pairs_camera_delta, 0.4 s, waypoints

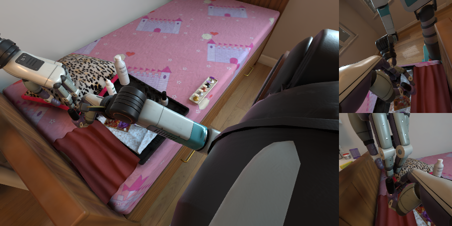R -282 21 508, -67 63 39, -42 -76 50, 22, tips 15 29 121, 24 68 123, 6 65 123, -8 28 64, -17 31 57. L -286 -29 434, 1 59 81, -100 -3 3, 28, tips 15 -26 122, 23 -69 123, 6 -69 123, -9 -31 78, -18 -32 70. Camera 614, 0 -59 -81

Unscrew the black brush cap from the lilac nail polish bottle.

R: position x=+0 y=+0 z=+0 grip=-15 thumb thumb_x=+3 thumb_y=+24 thumb_z=-9 index index_x=-2 index_y=-15 index_z=-4 middle middle_x=+0 middle_y=-11 middle_z=-5 ring ring_x=+0 ring_y=+0 ring_z=-1 little little_x=+1 little_y=+0 little_z=+1 | L: position x=-1 y=+7 z=+9 rotation rx=-0.1 ry=-0.2 rz=+0.8 grip=+1 thumb thumb_x=+0 thumb_y=+0 thumb_z=+0 index index_x=+0 index_y=+0 index_z=+0 middle middle_x=+0 middle_y=+0 middle_z=+0 ring ring_x=+0 ring_y=+1 ring_z=+0 little little_x=+0 little_y=-1 little_z=+0
